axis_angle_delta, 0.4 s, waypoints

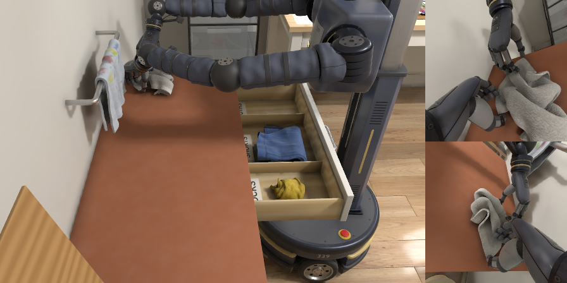R 683 -197 773, 0 0 -100, 28 96 0, 42, tips 15 18 124, 21 75 126, 4 75 126, -13 76 122, -27 78 109. L 717 -60 771, 9 -11 -99, -62 77 -14, 45, tips 15 -17 124, 21 -77 125, 4 -77 125, -12 -77 122, -28 -79 109. Base. Camera 406 1213 1550, 2 -77 -63, -100 -3 0

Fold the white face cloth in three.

right position: 0.0 0.0 -0.4; rotation: -0.64 0.77 0.09 0.1; gripper: 4.3; thumb: 0.0 -0.1 0.1; index: 0.0 0.0 0.0; middle: 0.0 0.0 -0.1; ring: 0.0 0.0 0.0; little: 0.0 0.0 0.0
left position: 0.0 0.0 -0.4; gripper: 4.6; thumb: 0.0 0.0 0.0; index: 0.1 0.0 0.0; middle: 0.0 0.0 0.0; ring: 0.0 0.0 0.0; little: 0.0 0.0 0.0
base: 0.0 0.0 0.0
